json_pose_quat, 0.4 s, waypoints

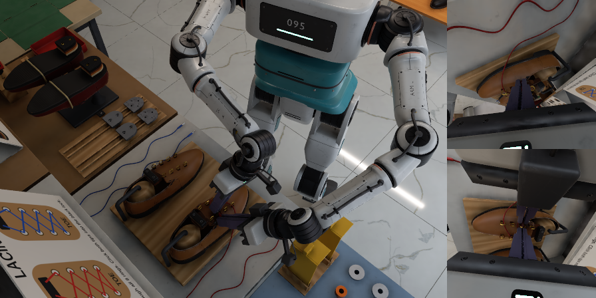R 574 -17 118, 28 -31 -91, 89 -26 36, 2. L 592 14 97, 2 -78 -63, 90 -26 36, 4. Base. Camera 967 264 1071, -48 -30 -82, -47 88 -4
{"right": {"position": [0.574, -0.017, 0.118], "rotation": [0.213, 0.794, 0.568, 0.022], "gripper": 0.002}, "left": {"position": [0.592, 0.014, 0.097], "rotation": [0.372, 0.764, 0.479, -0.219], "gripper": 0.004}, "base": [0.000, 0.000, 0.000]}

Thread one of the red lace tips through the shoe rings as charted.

{"right": {"gripper": 0.000}, "left": {"gripper": 0.019}}
